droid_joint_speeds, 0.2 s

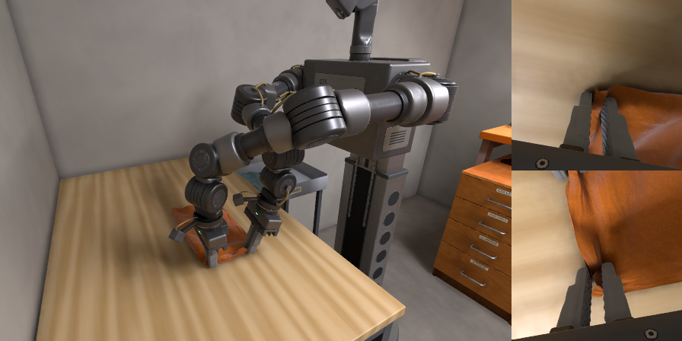R joints 86 -24 -112 68 -77 -15 4, 502 111 816, 34 -10 -94, -3 -99 10, 13. L joints 92 5 -125 63 -54 22 -26, 617 110 814, -3 -11 -99, 1 -99 11, 12. Torso joints 716. Base. Camera 805 686 1320, -45 -80 -39, -87 49 0

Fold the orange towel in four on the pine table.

[-0.01, 0.00, 0.00, -0.01, -0.03, 0.01, 0.03, 0.92, -0.02, 0.01, 0.01, -0.01, 0.03, 0.01, -0.02, 0.92, 0.000, 0.000, 0.000, 0.00]
